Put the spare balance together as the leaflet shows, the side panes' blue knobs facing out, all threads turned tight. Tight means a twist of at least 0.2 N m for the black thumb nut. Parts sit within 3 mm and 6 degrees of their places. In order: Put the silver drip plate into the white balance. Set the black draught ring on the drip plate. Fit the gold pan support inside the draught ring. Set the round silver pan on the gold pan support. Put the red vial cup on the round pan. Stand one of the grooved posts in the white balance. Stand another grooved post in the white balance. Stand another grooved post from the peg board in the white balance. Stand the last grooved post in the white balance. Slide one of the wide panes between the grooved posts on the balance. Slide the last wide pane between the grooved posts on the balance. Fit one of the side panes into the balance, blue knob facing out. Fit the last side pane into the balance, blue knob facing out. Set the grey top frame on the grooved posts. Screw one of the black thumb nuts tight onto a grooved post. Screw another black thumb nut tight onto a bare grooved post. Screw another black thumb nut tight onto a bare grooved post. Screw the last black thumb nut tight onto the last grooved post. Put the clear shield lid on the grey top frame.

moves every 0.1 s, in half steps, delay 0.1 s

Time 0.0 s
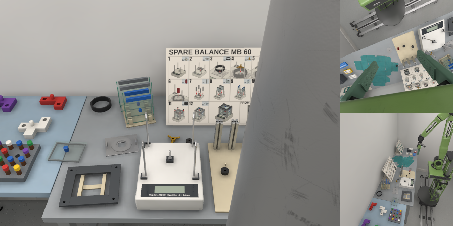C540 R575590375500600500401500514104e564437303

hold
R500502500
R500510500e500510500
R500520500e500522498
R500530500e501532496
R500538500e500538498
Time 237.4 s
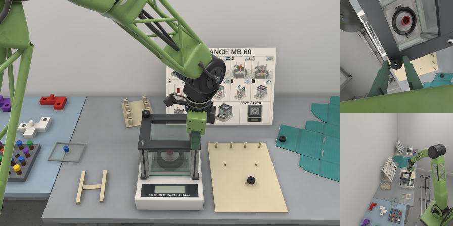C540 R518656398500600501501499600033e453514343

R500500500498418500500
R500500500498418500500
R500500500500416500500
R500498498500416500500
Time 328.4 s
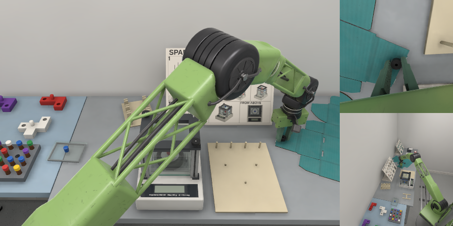C540 R604702449500600500402500481024e526581387

R457450490500464500500
R436442485500452500500
R422442483500446500500
R414442482500444500500
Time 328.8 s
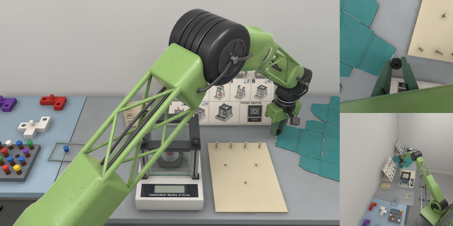C540 R594693447500600500410500456024e520571384

R412442481500444502500
R414442480500444502500
R414444480498444502500
R412442481498442500500
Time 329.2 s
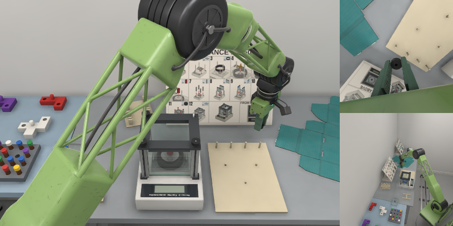C540 R575681442500600500436500423024e506554379

R414442482500442500500
R414442480500444502500
R414444482500444502500
R414444482500444500500
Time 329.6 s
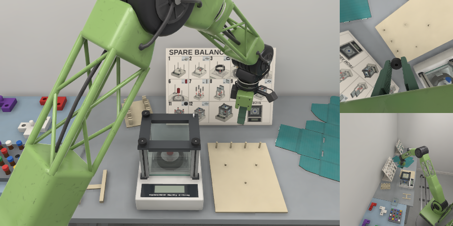C540 R554667438501600500479500402024e488536371

R414442480500444500500
R412442481498444502500
R414444482498442502500
R414444482500442502500
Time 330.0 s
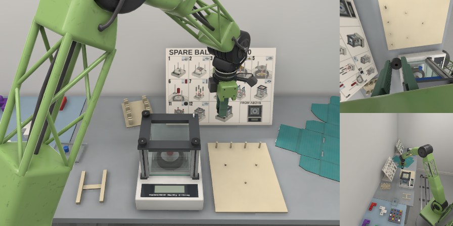C540 R536655433501600500521500402024e473524363

R416446480500444500500
R424456483500448500500
R437470487500454502500
R465494493500470502500
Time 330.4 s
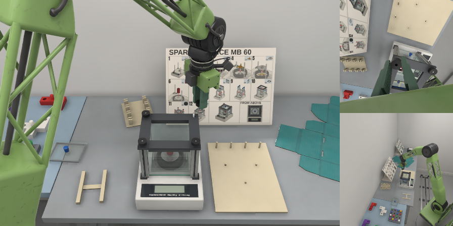C540 R520645429501600500557500418024e460516355

R486512498500484500500
R498514500
R500504500500498500500
R502500500
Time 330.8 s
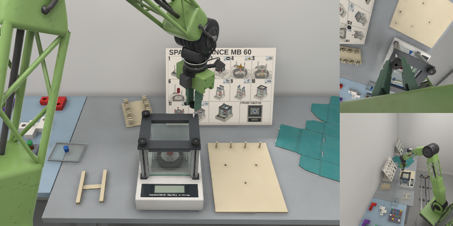C540 R518647429501600500563500422024e460516355

hold
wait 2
R500502500
R500504500
R500508500
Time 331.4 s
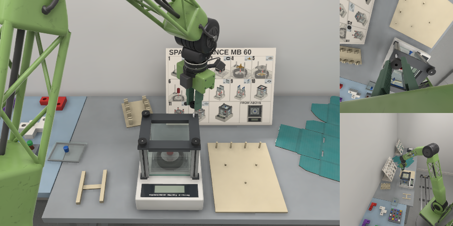C540 R518647429501600500563500422024e460516356

R502510500
R502510500
R502510500
R500512500
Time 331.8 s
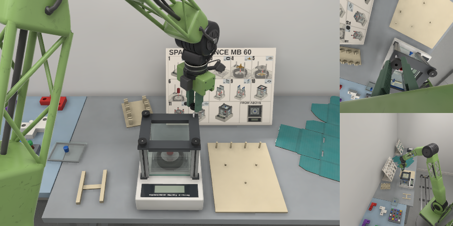C540 R518649429501600500563500422024e461516356

R502512500
R502510500
R500510500
R500512500
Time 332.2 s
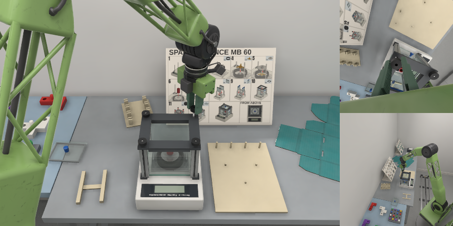C540 R519651429501600500563500422024e462517357

R500512502
R500510500
R500512500
R500510500
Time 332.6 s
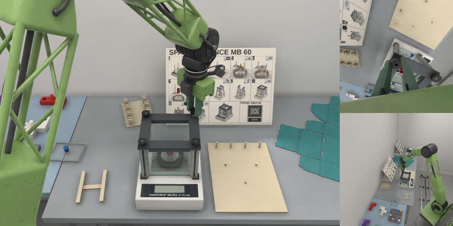C540 R519654429501600500563500422024e463518359

R500508500
R500506500
R500500500
hold
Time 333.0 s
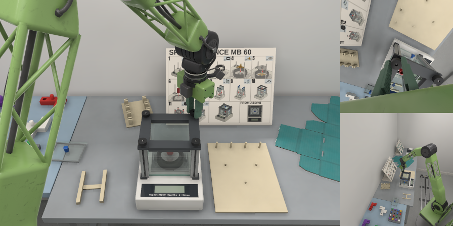C540 R518655429501600501563500422024e463518359

hold
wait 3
R502500500500534500500
R502500500500568500500
R502500500500582500500
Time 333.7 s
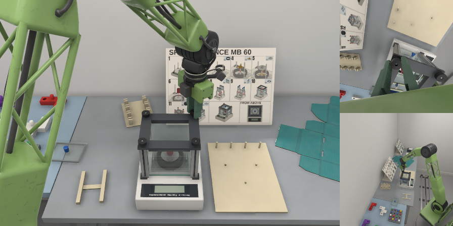C540 R518655429501600500543500410024e463518359

R502500500500584500500
R502500500500584500500
R502500500500584500500
R502500500502584500500
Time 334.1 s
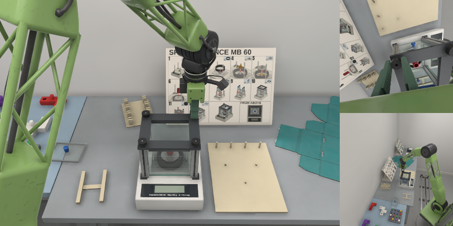C540 R518655429501600500483500401024e463518359

R502500500502584500500
R502500500502584500500
R502500500500584500500
R502500500500584500500
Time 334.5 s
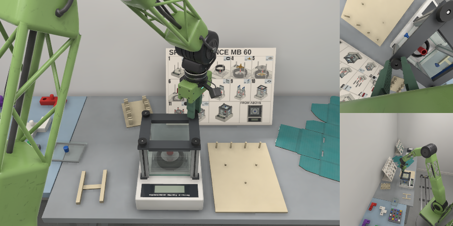C540 R518655429500600500429500429024e463518359

R502500500502584500500
R502500500502584500500
R502500500500584500500
R502500500500584500500
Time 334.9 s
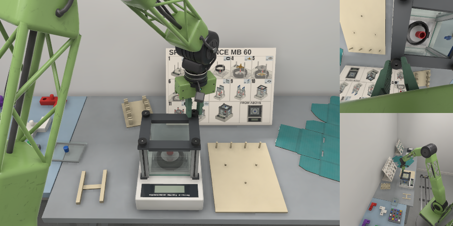C540 R518655429500600500403500475024e463518359

R502500500500584500500
R502500500500584500500
R502500500500584498500
R502500500500584500500
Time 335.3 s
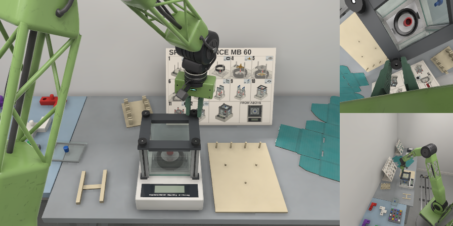C540 R518655429500600500407500536024e463518359

R502500500502584500500
R502500500500584498500
R502500500500584500500
R502500500500584500500
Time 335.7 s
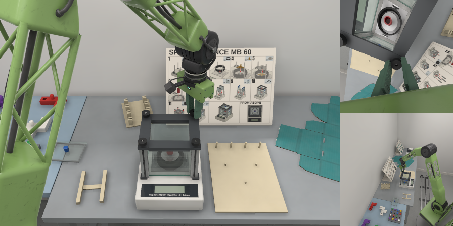C540 R518655429500600500444500583024e463518359

R502500500500584498500
R502500500500582498500
R502500500500582500500
R502500500502584500500
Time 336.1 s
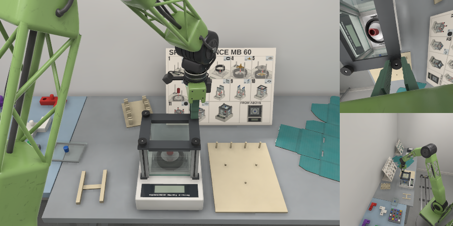C540 R518655429500600500509500600024e463518359

R502500500500584498500
R502500500500584500500
R502500500502584500500
R502500500500584500500
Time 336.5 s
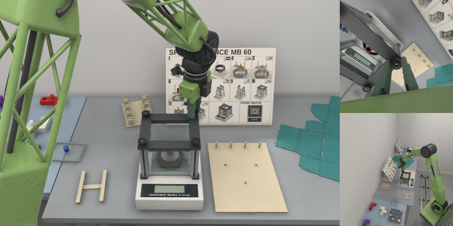C540 R518655429500600500559500581024e463518359

R502500500500584500500
R502500500500584498500
R502500500500584498500
R502500500500584500500
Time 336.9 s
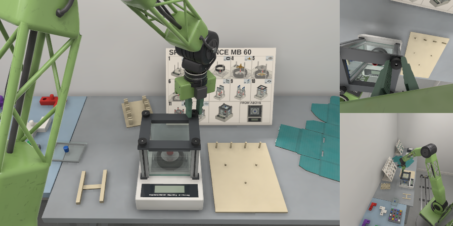C540 R518656429500600500595500532024e463518359

R502500500500582500500
R502500500500582498500
R502500500500574498500
R502500500500542500500
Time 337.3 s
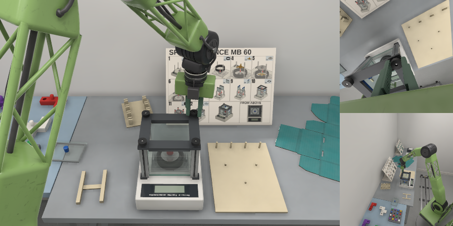C540 R518656429500600500594500466024e463518359

R502500500500514500500
hold
hold
R502500500500484498510
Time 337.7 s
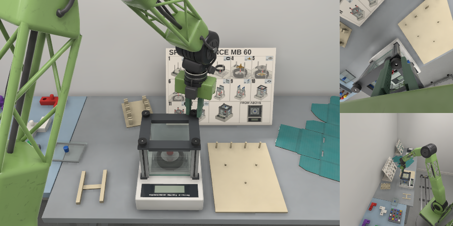C540 R518656429500600500592500460024e463519359

R502500500500464498509
R502500500500442500500
R500500500500426500500
R500500500500418500500
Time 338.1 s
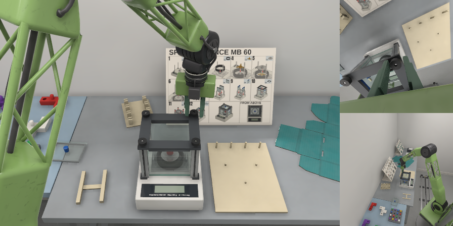C540 R519656429500600500599500490033e463519359

R498500500500416500500
R500500500500416500500
R500500500500416500500
R500500500500416500500
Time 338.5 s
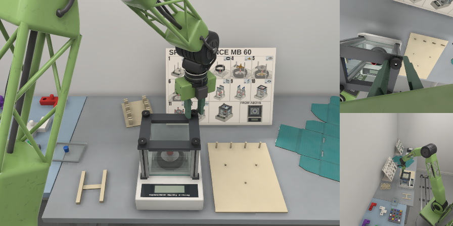C540 R519656429500600500587500550033e463518359

R500500500500416500500
R500500500500416500500
R500500500500418500500
R500500500500418500500
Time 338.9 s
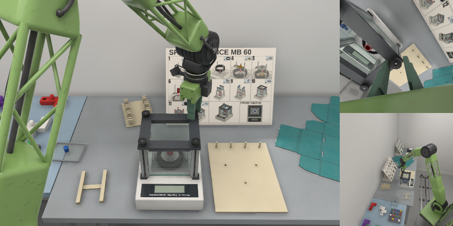C540 R519656429500600500542500591033e463518359

R500500500500416500500
R500500500500416500500
R500500500500416498500
R500500500500418498500
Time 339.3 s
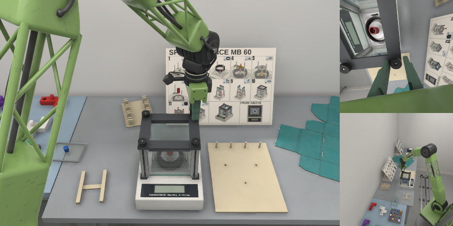C540 R519656429500600501474499597033e463518359

R500500500498418500500
R500500500498416500500
R500500500500416500500
R500498500500416500500
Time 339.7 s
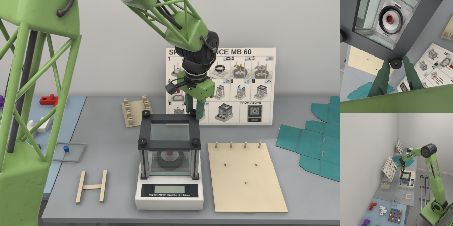C540 R519655429500600500423500564033e463518359

R500500500500416500500
R500500500500418500500
R500500500500418500500
R500500500500416500500
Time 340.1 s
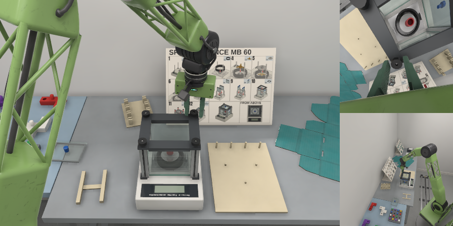C540 R519655429500600501400500508033e463518359

R500500500500416500500
R500500500498416500500
R500500500498418498500
R500500500500418500500
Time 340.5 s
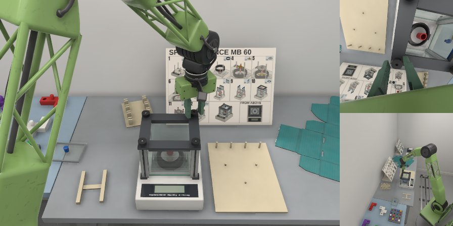C540 R519656429501600500414500448033e463518359

R500498498500416500500
R500500500500416500500
R498500500500416500500
R500500500500416500500
